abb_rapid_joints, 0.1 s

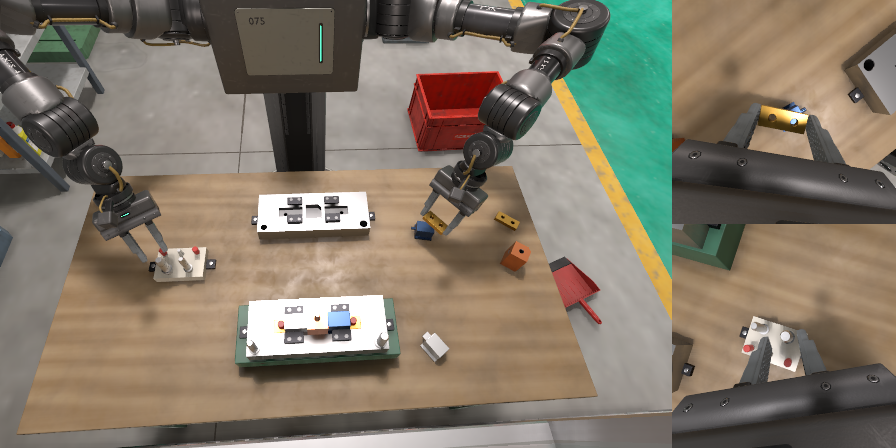R joints -51 135 32 117 -29 -5 -56, 562 -307 110, 44 24 -87, 49 -87 0, 34. L joints 113 59 -117 115 -58 6 -85, 511 332 99, 22 -28 -93, -79 -61 0, 60. Torso joints 698. Camera 926 38 836, -49 7 -87, 7 100 3
T_ROB_R: MoveAbsJ [-51.1,134.6,32.2,117.0,-29.0,-5.0,-56.2], vmax, fine, tool0;
T_ROB_R: g_MoveTo 34.0;
T_ROB_L: MoveAbsJ [113.0,58.8,-116.8,114.9,-57.9,6.3,-85.3], vmax, fine, tool0;
T_ROB_L: g_MoveTo 59.6;
Set_torso [697.7];

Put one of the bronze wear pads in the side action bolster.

T_ROB_R: MoveAbsJ [-51.1,134.5,32.2,117.0,-29.0,-5.1,-56.3], vmax, fine, tool0;
T_ROB_L: MoveAbsJ [112.9,52.9,-113.5,123.0,-59.3,-0.6,-63.6], vmax, fine, tool0;
T_ROB_L: g_MoveTo 49.7;
